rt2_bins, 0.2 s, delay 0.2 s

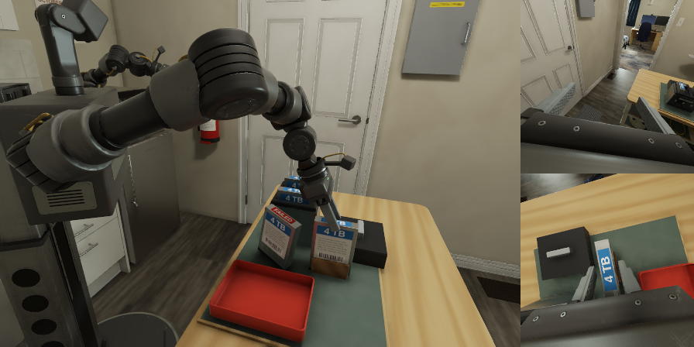R 640 -351 1002, 39 -27 -88, -57 -82 0, 40. L 375 454 1260, 95 -15 -29, -20 -97 -16, 110. Camera 288 -846 1354, 29 88 -38, 95 -30 3

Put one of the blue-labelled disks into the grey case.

0 128 128 127 128 128 128 218 128 128 128 128 128 128 0
